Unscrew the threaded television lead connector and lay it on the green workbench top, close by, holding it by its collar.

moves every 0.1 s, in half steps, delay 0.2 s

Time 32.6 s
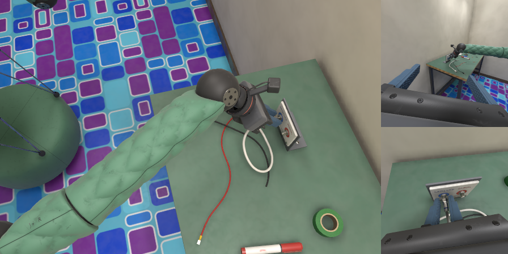C566 R553668331571570508523488404020e413637252 L442619437577507437437523425110e346725500

R497494503575500516500
R497494503574498517500
R498494504575498516500
R497494505575500516500
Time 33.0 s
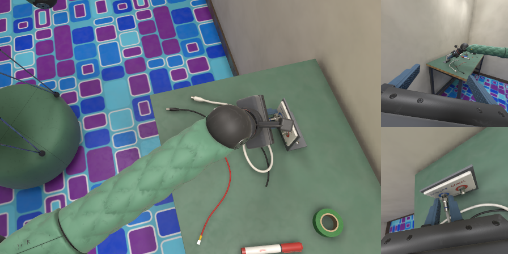C566 R553668331561564546521542412020e408638247 L442619437577507437437522425110e346725501

R497494505570500515500
R497494503560500513500
R498494501543500508488
R497496503527500504500
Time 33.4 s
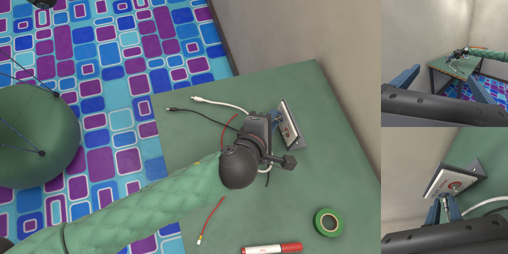C566 R553668332555540574513583446020e404648247 L442619437577507437437522425110e346725501

hold
R496496501489500496500
R496496501468500493500
R496498501447500489500
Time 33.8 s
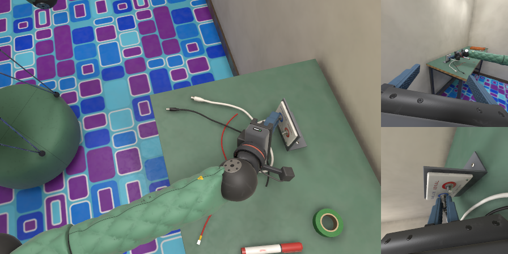C566 R553668332554529579510591459011e403655248 L442619437577507437437522425110e346725501

R497498500432498484500
R497498500425498482500
R497498500425498482500
R497498500425498482500
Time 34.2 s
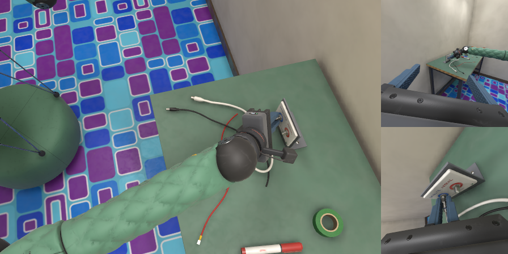C566 R553668331558553562517566427011e405644246 L442619437577507437437523425110e346725501

R497496500426498483500
R497496500426498483500
R497496500425498484500
R494496499426498483500
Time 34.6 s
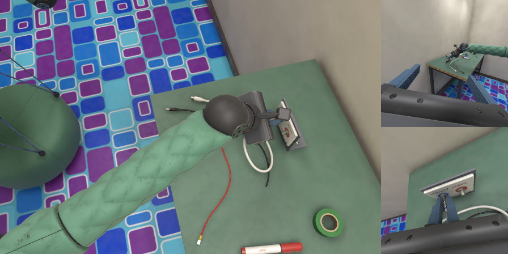C566 R553669331567570526522514404011e409636248 L442619437577507437437522425110e346725501

R494494499425498484500
R494494499425498484500
R494494499428498485500
R493494501441498489500
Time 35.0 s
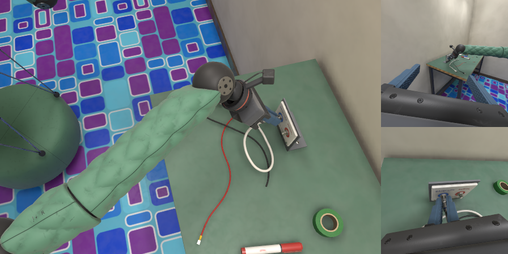C566 R553668330576564488521459411011e415635253 L442619437577507437437522425110e346725500

R493494501455500493500
R493494501476500496500
hold
hold
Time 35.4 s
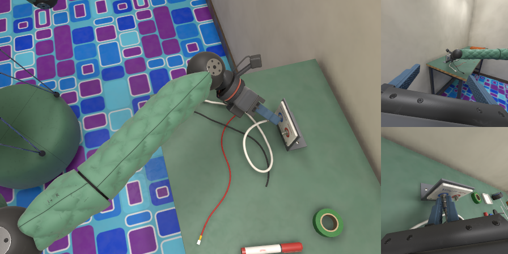C566 R553668329581548467516427434011e419636258 L442619437577507437437522425110e346725500

hold
R494494502500500500509
R497494503504500502500
R497496503517500504500
R497494503532500507500e496498495
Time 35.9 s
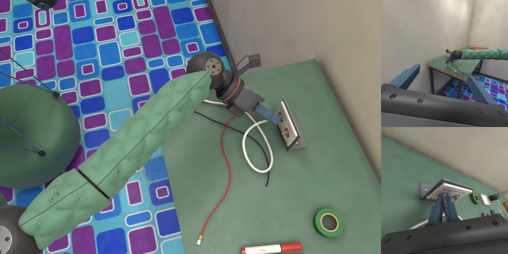C566 R553668329581548466516426434011e419636258 L442619437577507437437522425110e346725500

R498496501550500510500
R498496504567500515500
R497498503571500517500
R495498504574500517500
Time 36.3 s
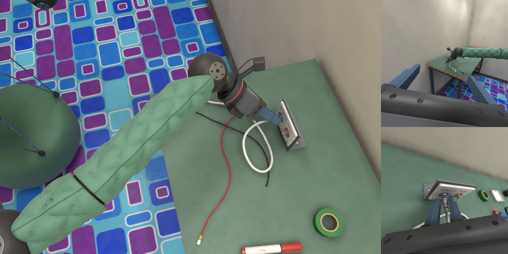C566 R553668330578558479520444419020e417635256 L442619437577507437437522425110e346725500

R497498505577500517500e478504479
R497496505574498517500
R498494504574498517500
R497494503575500516500
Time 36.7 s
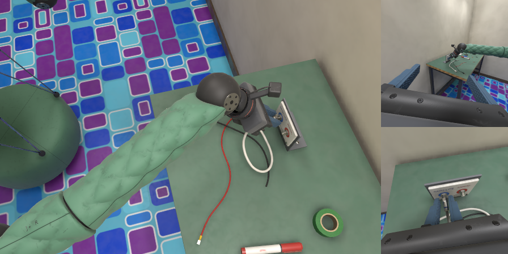C566 R553669331569571513523495403020e412636250 L442619437577507437437522425110e346725501

R498494504574500517500
R497494503575500516500
R497494505575500516500
R497494503572500515500
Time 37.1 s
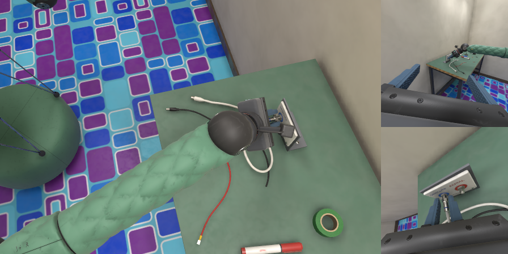C566 R553668331560562550520549415020e407639246 L442619437577507437437522425110e346725501

R497494503560498513500
R498494501543500508488
R497494503527500504500
hold
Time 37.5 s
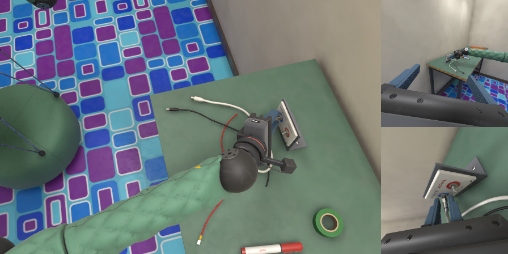C566 R553668332554537575512585449020e404649247 L442619437577507437437522425110e346725501

R497496503489500496500
R496496501469500494500
R496498501449500488500
R496498501432498484500
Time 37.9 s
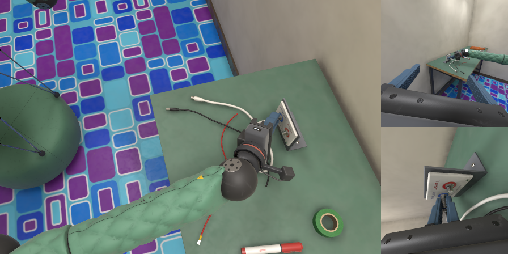C566 R553668332554531578511589457011e403652248 L442619437577507437437522425110e346725501

R496498501426498483500
R496498501426498483500
R497498500425498482500
R497498500426496483500
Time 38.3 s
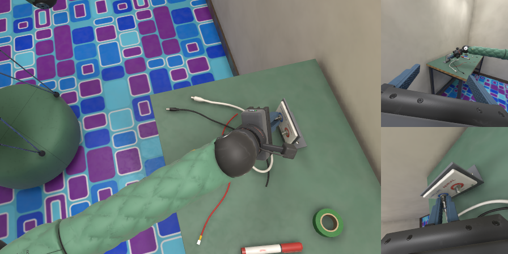C566 R553668331559557557518560422011e406640246 L442619437577507437437522425110e346725501

R497496500425498484500
R496496501425498484500
R494496499423498483500
R494496499426498483500
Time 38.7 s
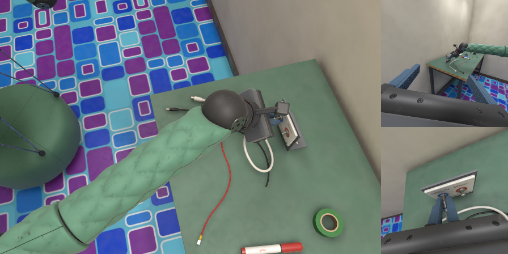C566 R553668331568571521523508403011e411634249 L442619437577507437437522425110e346725501

R494494499425498484500
R494494499426498486500e536500537
R493494501439498489500
R493494501457500492500
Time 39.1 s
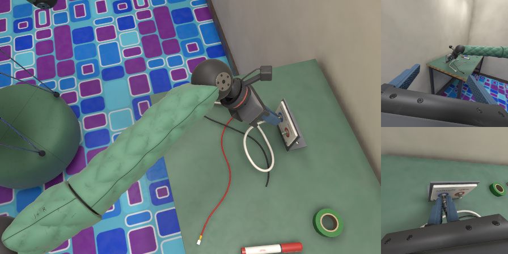C566 R553668330577562484520453414011e416634254 L442619437577507437437522425110e346725500

R493494501476500496500
hold
hold
hold
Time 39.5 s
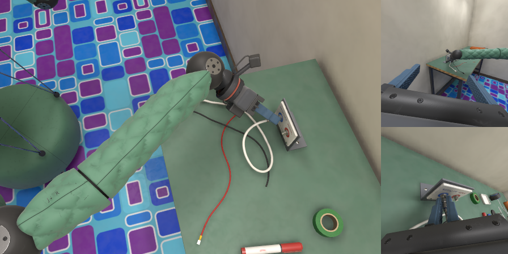C566 R553668329581547466515426434011e420634258 L442619437577507437437522425110e347725500

R496496501503500500510
R497496503507500502500
R497494503517502504500
R500496503532502507500
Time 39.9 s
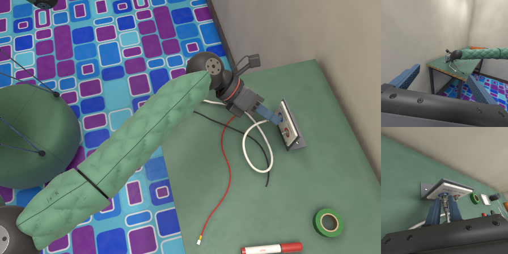C566 R553668329581548467516427434021e420634258 L442619437577507437437522425110e347725500

R498498501550500510500
R498498501567500515500
R497496503574498517500
R497496505574498517500
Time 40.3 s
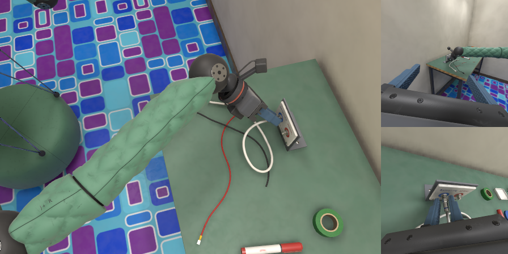C566 R553668330577561482520449416021e418634256 L442619437577507437437522425110e347725500

R495496504574500517500e479504481
R497496505574500517500
R495496504574498517500
R497496503575498516500
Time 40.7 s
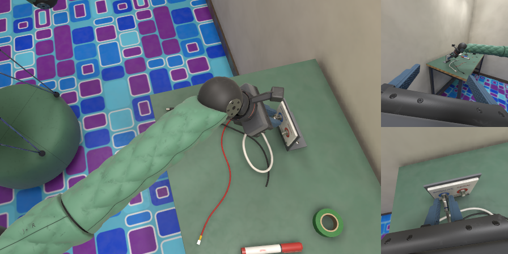C566 R553668331568571518523502403021e412634250 L442619437577507437437523425110e347725501

R498494504572500515500
R498494504574500517500
R497494505575500516500
R497494503571500514500
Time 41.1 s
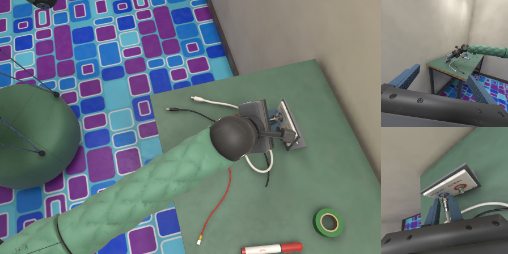C566 R553668332559560554519555419021e407638246 L442619437577507437437522425110e346725501

R497494503557500512500
R497494503545498510487
R497494503528498505500
R497496503511500501500
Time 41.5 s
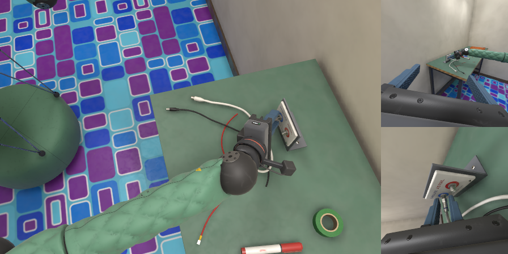C566 R553668332554535576511587452021e404648247 L442619437577507437437522425110e346725501

R497496503489500496500
R496496501468500493500
R496498501449500488500
R497498500432500484500
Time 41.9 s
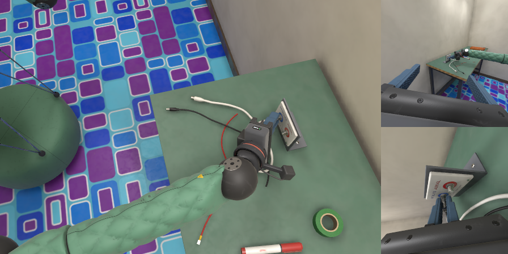C566 R553668332554533577511588454011e403651247 L442619437577507437437523425110e346725501

R497498500425498482500
R497498500425498482500
R497498500428498482500
R497498500426498483500
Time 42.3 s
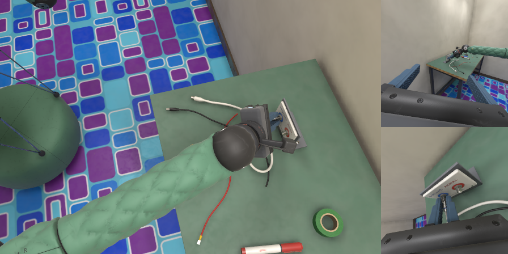C566 R553668331560560553519554418011e406639246 L442619437577507437437522425110e346725501

R497496500426498483500
R497496500426498483500
R496496501428498485500
R494496499425498484500
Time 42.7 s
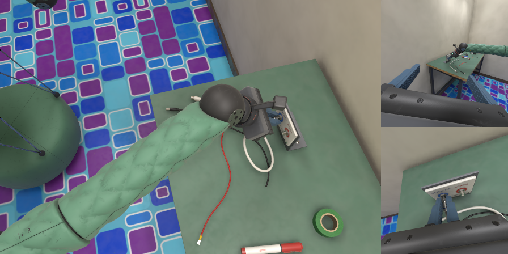C566 R553668330569570516522500403011e411634248 L442619437577507437437522425110e346725501

R494494499425498484500e535500536
R494494499429498486500
R494494499439498489500
R493494501455500493500
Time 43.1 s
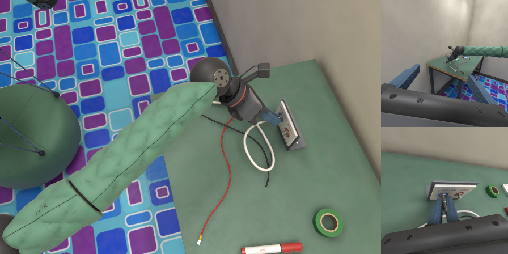C566 R553668330578559480519447417011e416633254 L442619437577507437437522425110e346725500

R493494501476500496500
hold
hold
hold
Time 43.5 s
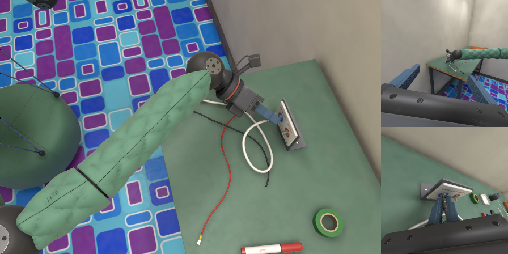C566 R553668329581547466516426434011e420633258 L442619437577507437437522425110e346725500

R496496501500500500509
R497496503504500502500
R497496503517500504500
R497496503532500507500
R498496501551500512500
R498496501567500515500e486494483
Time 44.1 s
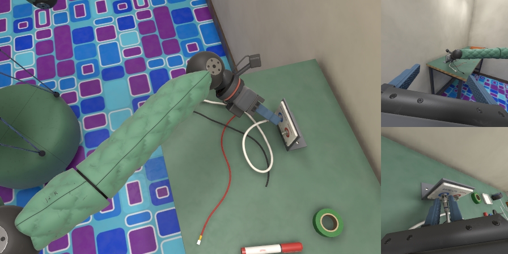C566 R553668330581550469517430431020e419633257 L442619437577507437437522425110e346725500

R497496503572500515500
R497496505574500517500
R497498505575500518500
R497496505574498517500
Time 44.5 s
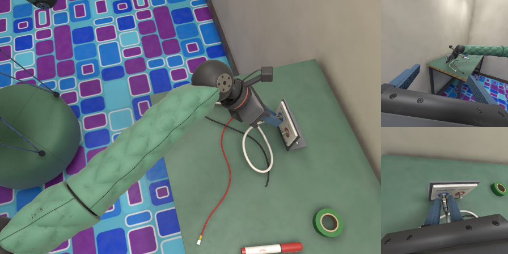C566 R553668330574567495522468408020e415632252 L442619437577507437437523425110e346725500

R497496503575500516500
R497494503575500516500
R497494505575498516500
R498494504575498516500
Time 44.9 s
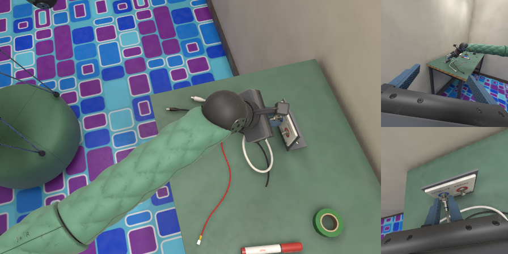C566 R553669331565569532523523405020e409634247 L442619437577507437437522425110e346725501

R498494504574500517500
R497494503571500517500
R497494503559500511500
R497496503546500509488
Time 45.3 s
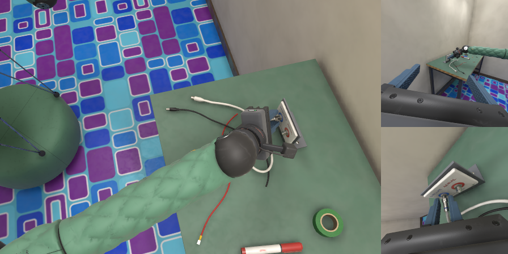C566 R553668332557550565516571431020e405641246 L442619437577507437437522425110e346725501

R497494503527500504500
hold
R496496501489500496500
R496496501468500493500
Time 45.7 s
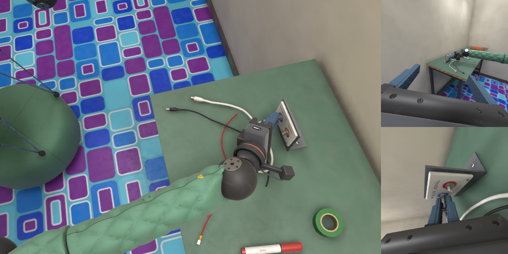C566 R553668332554530579510591459011e403651247 L442619437577507437437522425110e346725501

R496498501447500489500
R497498500433500485500
R497498500428498482500
R497498500425498482500
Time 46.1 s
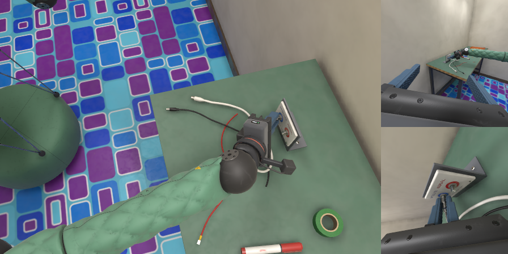C566 R553668332556543571514580441011e404644246 L442619437577507437437523425110e346725501

R497498500423498483500
R497496500423498483500
R497496500426496483500
R497496500426496483500
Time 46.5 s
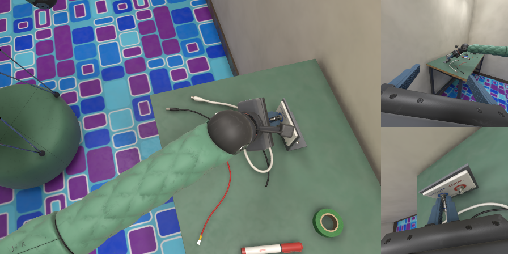C566 R553668331563566540521535409011e408634246 L442619437577507437437522425110e346725501

R494494499425498484500
R494494499426498483500e537496535
R494494499423498483500
R494494499428498485500
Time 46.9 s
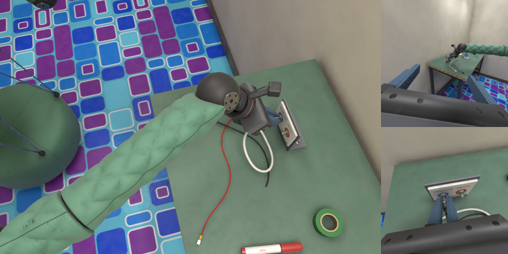C566 R553669330572569503522480405011e413632251 L442619437577507437437522425110e346725500

R493494501439500489500
R493494501457500492500
R493494501477500498500
R493494501492500499500
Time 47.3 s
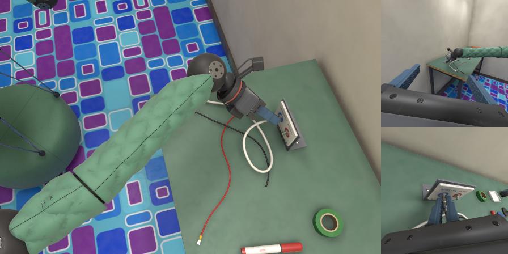C566 R553668329580552471517433428011e419632257 L442619437577507437437522425110e347725500

hold
hold
R494494502501500502510
R497494503505500503500
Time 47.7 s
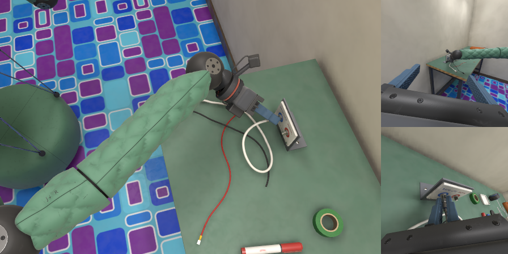C566 R553668329581547466516426435011e420632258 L442619437577507437437522425110e347725500

R498494504517500504500
R500496503531500506500
R498498501550500510500e490496488
R498498501567500515500
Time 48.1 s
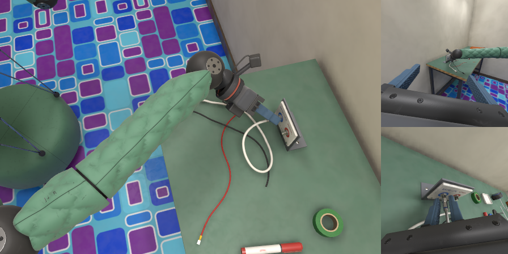C566 R553668330580551469517430431021e419632257 L442619437577507437437522425110e347725500

R497496503574500517500
R497496505574500517500
R497496505574500517500
R497496505577498517500
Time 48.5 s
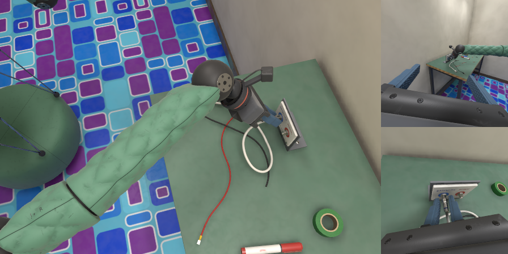C566 R553668330574567495522468408021e415631252 L442619437577507437437522425110e347725500

R497496503577498517500
R495496504575500516500
R497494505574500517500
R498494504574500517500
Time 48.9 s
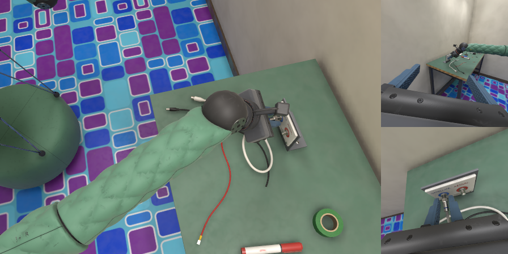C566 R553669331564569533523523405021e409633247 L442619437577507437437522425110e347725501

R498494504575500516500
R497494503572500515500
R496494501559500511500
R497494503545500507487e503550519
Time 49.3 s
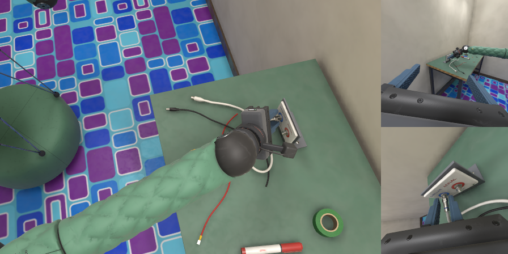C566 R553668332557550565516571431021e405640245 L442619437577507437437522425110e346725501

R497496503528500505500
hold
R498496501489500496500
R498496501470500491500
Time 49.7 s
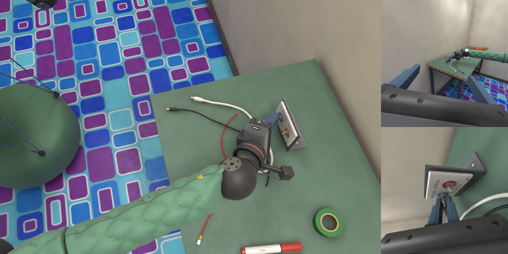C566 R553668332554530579510591459011e403649246 L442619437577507437437522425110e346725501

R497498500449500488500
R497498500433498485500
R497498500428498482500
R497498500425498482500
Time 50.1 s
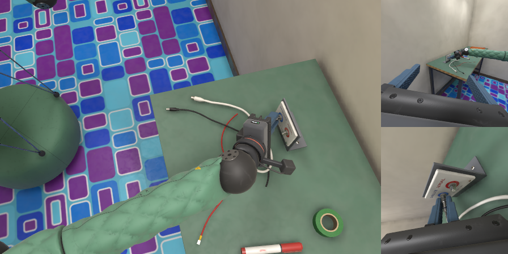C566 R553668332556543571514580441011e405642245 L442619437577507437437523425110e346725501

R497496500426498483500
R498496501428498482500
R497496500426498483500
R497496500426498483500
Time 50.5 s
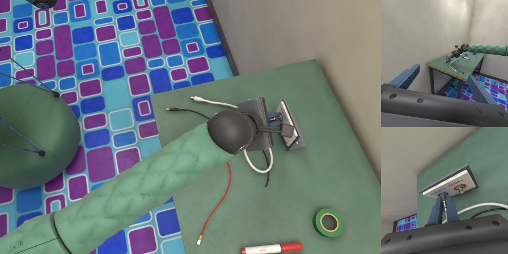C566 R553668331563567540521535409011e408632246 L442619437577507437437522425110e346725501

R497494500426496483500
R494494499426498483500
R494494499428498485500
R494494499428498485500
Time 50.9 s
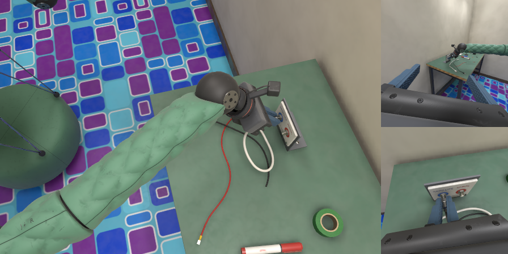C566 R553668330573569502522479405011e413630250 L442619437577507437437522425110e346725500

R494494499440500487500e531504534
R493494501455500493500
R493494501477500498500
R493494501492500499500
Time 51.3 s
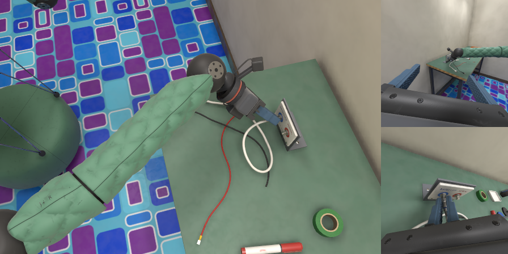C566 R553668329581552471516433427011e419630256 L442619437577507437437522425110e346725500

hold
hold
R495494504501500502509
R497494503507500502500
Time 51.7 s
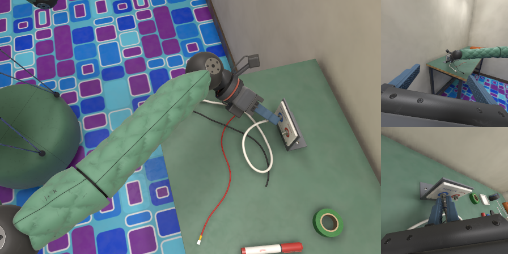C566 R553668329582547466516426435011e420630258 L442619437577507437437522425110e346725500

R498496504518500503500
R498498504532500507500
R497500503550500513500
R497500503565500516500
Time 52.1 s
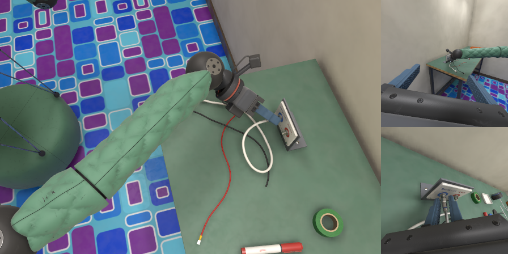C566 R553668330581550469517430430020e419630257 L442619437577507437437523425110e346725500

R497498503572500515500
R497496505574500517500e476502478
R497496505575498518500
R496494508574498517500
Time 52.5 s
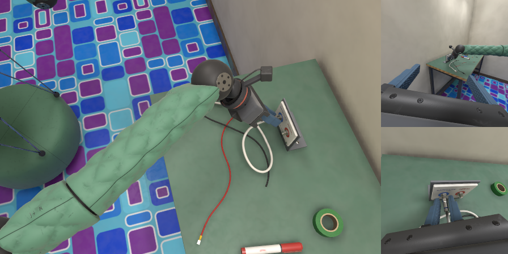C566 R553668330574567494522467408020e415631252 L442619437577507437437522425110e346725500

R495496504574500517500
R497496505575500516500
R497496503577498517500
R497494503575498516500
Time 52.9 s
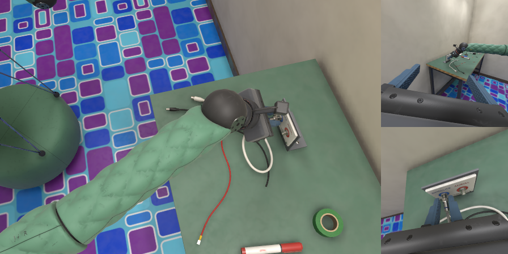C566 R553668331565569532523522405020e409632247 L442619437577507437437522425110e346725501

R498494504572500515500
R498494504572500515500
R498494504560500513500
R497496503543500508488
